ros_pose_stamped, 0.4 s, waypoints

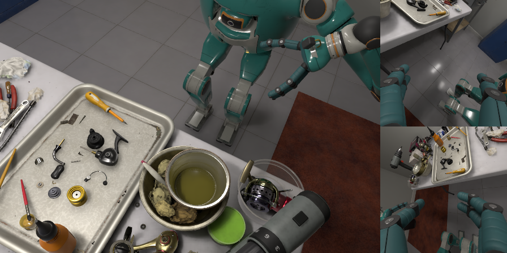R 462 -257 975, 54 54 -65, 11 -81 -58, 63, tips 0 -46 145, 12 35 147, -12 35 147. L 398 193 862, 24 -72 -65, -76 -55 34, 126, tips 0 75 145, 12 -74 147, -12 -74 147. Camera 1026 223 1375, -55 -20 -81, -46 88 9
right_pose: {position: {x: 0.4623, y: -0.2566, z: 0.9754}, orientation: {x: -0.907, y: 0.037, z: -0.284, w: 0.308}}
right_gripper: {position: 0.0634}
right_thumb: {thumb_x: 0.0000, thumb_y: -0.0460, thumb_z: 0.1455}
right_index: {index_x: 0.0115, index_y: 0.0345, index_z: 0.1465}
right_middle: {middle_x: -0.0115, middle_y: 0.0345, middle_z: 0.1465}
left_pose: {position: {x: 0.3980, y: 0.1926, z: 0.8616}, orientation: {x: 0.838, y: -0.350, z: 0.273, w: 0.316}}
left_gripper: {position: 0.1261}
left_thumb: {thumb_x: 0.0000, thumb_y: 0.0751, thumb_z: 0.1454}
left_index: {index_x: 0.0115, index_y: -0.0741, index_z: 0.1465}
left_middle: {middle_x: -0.0115, middle_y: -0.0741, middle_z: 0.1465}

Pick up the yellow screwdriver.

right_pose: {position: {x: 0.4831, y: -0.2524, z: 0.9604}, orientation: {x: -0.890, y: 0.138, z: -0.218, w: 0.376}}
right_gripper: {position: 0.0494}
right_thumb: {thumb_x: 0.0000, thumb_y: -0.0344, thumb_z: 0.1445}
right_index: {index_x: 0.0115, index_y: 0.0275, index_z: 0.1456}
right_middle: {middle_x: -0.0115, middle_y: 0.0275, middle_z: 0.1456}
left_pose: {position: {x: 0.3980, y: 0.1926, z: 0.8616}, orientation: {x: 0.838, y: -0.350, z: 0.273, w: 0.317}}
